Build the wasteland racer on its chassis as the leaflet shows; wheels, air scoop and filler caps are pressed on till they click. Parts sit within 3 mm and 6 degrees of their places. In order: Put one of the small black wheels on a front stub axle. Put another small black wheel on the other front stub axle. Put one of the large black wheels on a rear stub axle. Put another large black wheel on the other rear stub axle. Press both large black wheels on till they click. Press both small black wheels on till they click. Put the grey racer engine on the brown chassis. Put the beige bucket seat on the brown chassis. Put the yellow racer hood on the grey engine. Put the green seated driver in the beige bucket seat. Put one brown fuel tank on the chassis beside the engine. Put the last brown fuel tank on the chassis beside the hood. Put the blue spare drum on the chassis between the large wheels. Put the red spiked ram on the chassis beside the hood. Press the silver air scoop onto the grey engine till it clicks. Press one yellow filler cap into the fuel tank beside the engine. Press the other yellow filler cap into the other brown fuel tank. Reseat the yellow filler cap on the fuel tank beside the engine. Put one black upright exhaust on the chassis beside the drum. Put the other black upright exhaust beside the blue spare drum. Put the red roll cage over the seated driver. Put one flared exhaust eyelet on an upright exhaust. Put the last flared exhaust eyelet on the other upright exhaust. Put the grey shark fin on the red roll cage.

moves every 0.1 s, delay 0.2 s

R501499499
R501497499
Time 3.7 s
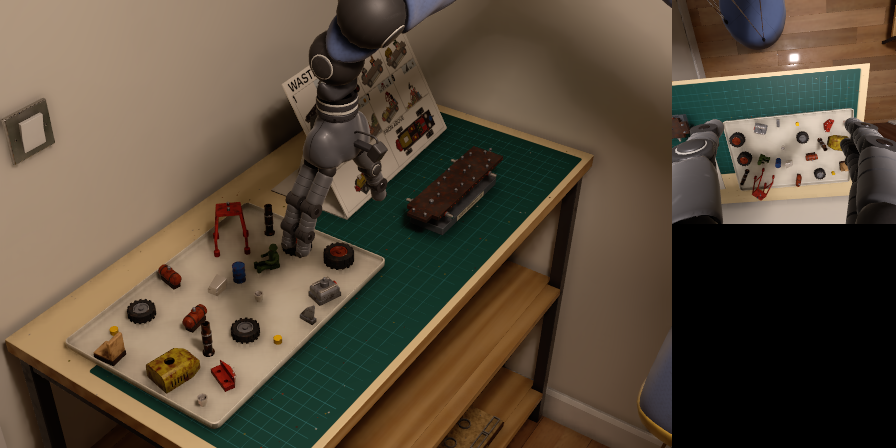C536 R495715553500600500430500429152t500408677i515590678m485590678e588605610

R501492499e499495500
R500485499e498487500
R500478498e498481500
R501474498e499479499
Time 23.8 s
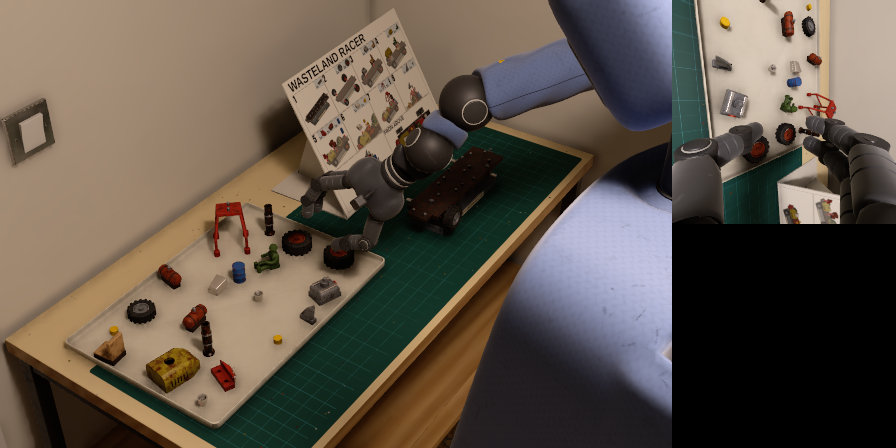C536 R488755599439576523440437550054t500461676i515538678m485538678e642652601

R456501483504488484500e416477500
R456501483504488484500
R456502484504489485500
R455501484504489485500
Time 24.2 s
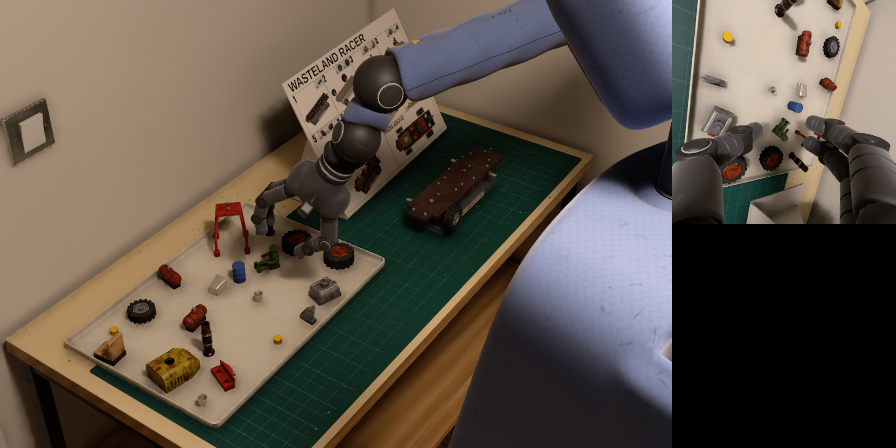C536 R470756592455587518420451534054t500461676i515538678m485538678e607643604

R455504484504489485500e419489480
R455504484505489486500e418488474
R455505484505489486500
R456507484504490487500
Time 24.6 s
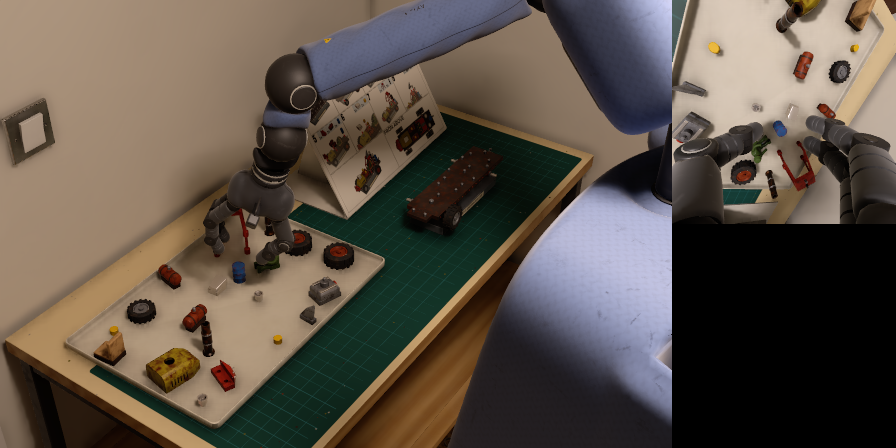C536 R449758586474595516405471515054t500461676i515538678m485538678e565635595

R455507484504490488500
R455509485504491488500e427506456
R454511485504492489500e430509452
R455515485503494492500e437515452
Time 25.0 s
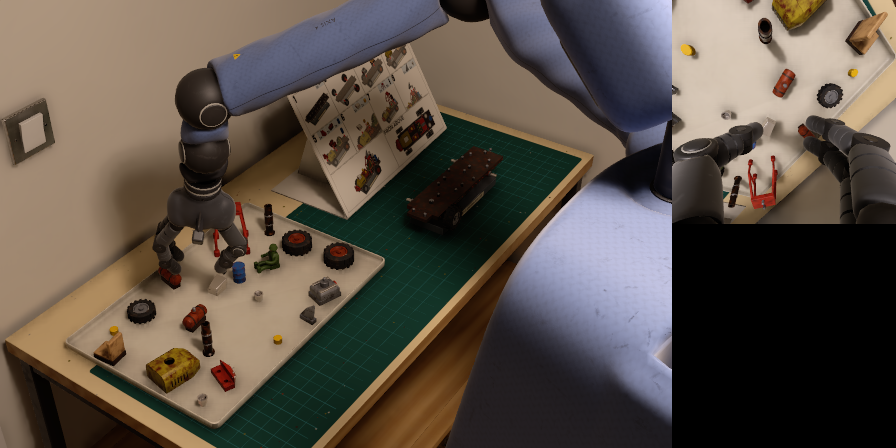C536 R430761580489598518401490499054t500461676i515538678m485538678e534636580

R457519486502496495500
R468520491
R482518496501499500500
R494513500
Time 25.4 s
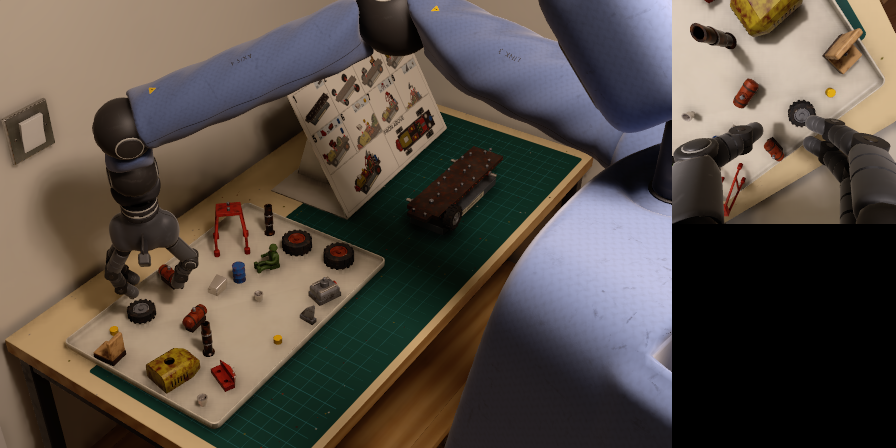C536 R413768575499598519400500491054t500461676i515538678m485538678e515640565

R499505500
R501501500501500501500
hold
hold
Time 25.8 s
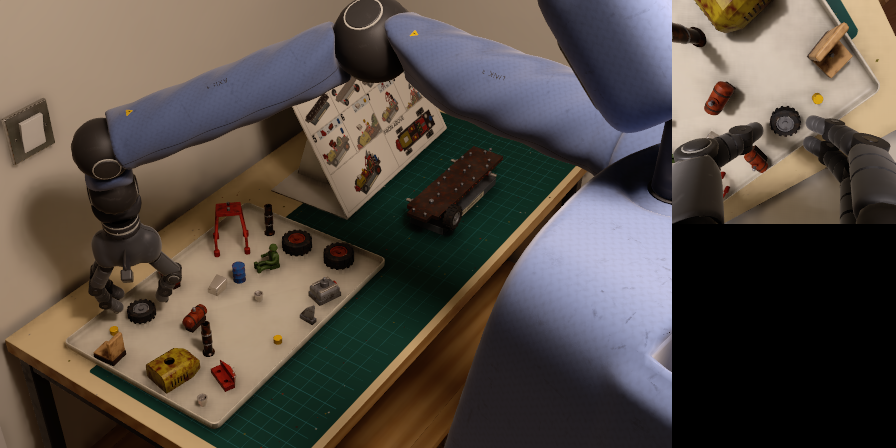C536 R408773575499598520401501490054t500461676i515538678m485538678e510646561

hold
hold
hold
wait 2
R501501499
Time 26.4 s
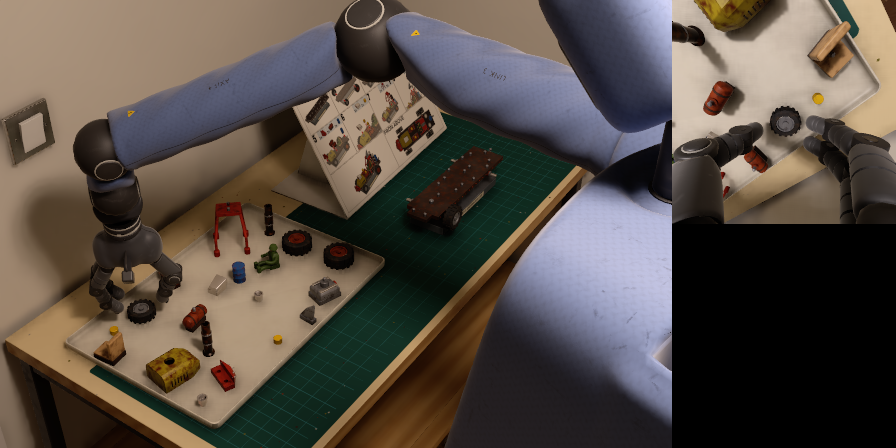C536 R408774575498598520401501490054t500461676i515538678m485538678e510646561

R501505499
R501510500
R500512502
R500511502
R500508501
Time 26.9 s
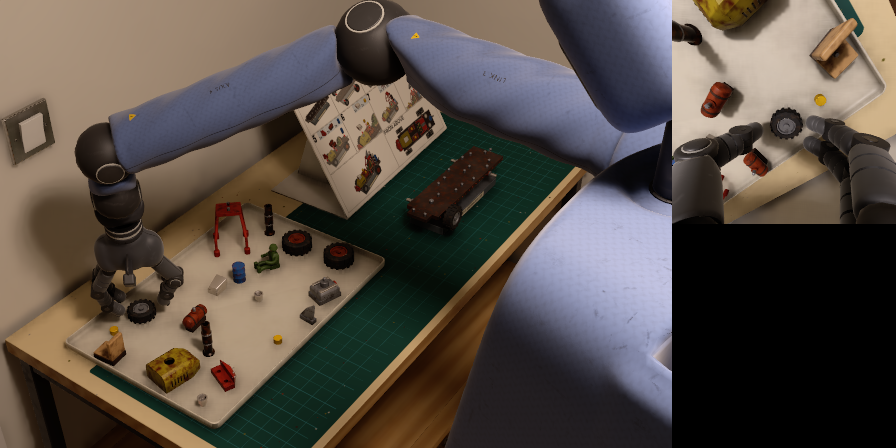C536 R409777575499598520401501490054t500461676i515538678m485538678e510649561

R500504500
R500501499
hold
hold
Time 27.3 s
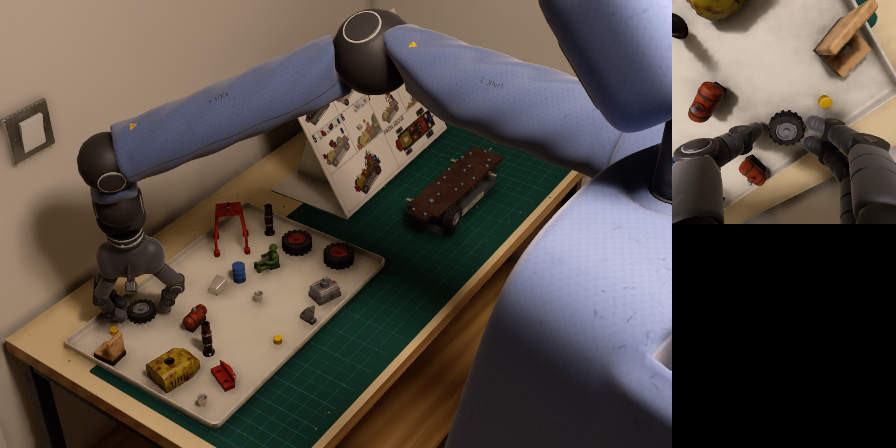C536 R409780576498598520401501490054t500461676i515537678m485538678e509650560

R501500499t500505500i500496500m500495500
hold
Rm500495500
Rt500504500i500496500m500495500
Rt500504500i500496500m500495500
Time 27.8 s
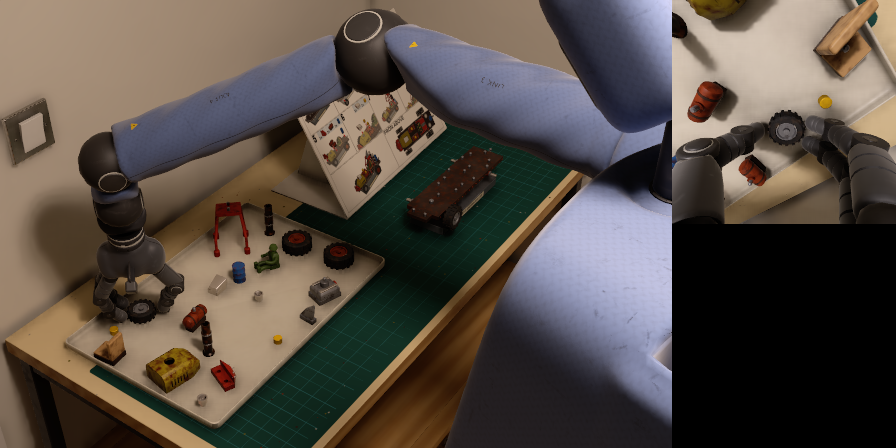C536 R409780576498598520401500490047t500465676i515536678m485534678e510651561

Rt500504500i500496500
Rt500499500i500496500m500500499
R501498499t500501500i500500501m500498499
R502493499500500500500t500510498i500494499m500492498
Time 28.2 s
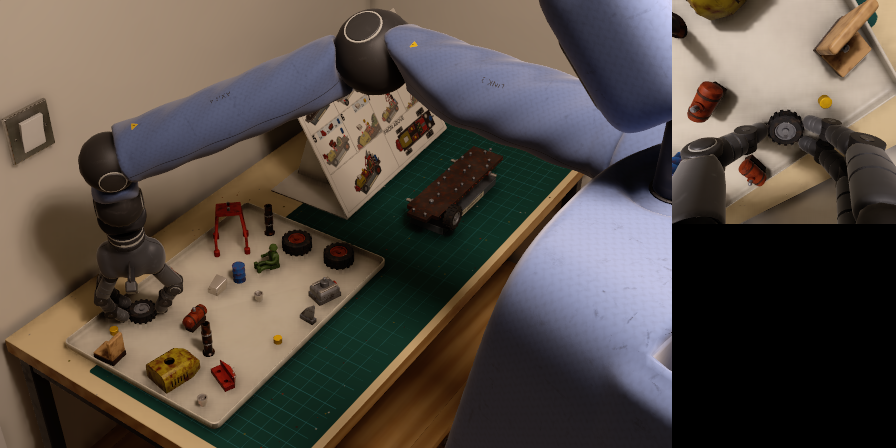C536 R409780576498598520401500490043t500467677i515533678m485532678e510651561

R505485500499501501500t500520494i500488497m500485496
R516477502494503504500t500525491i500482494m500480494e526486525
R529473505490506506500t500523492e544483540
R538476508487508508500t500521493i500483495m500481495e557486547
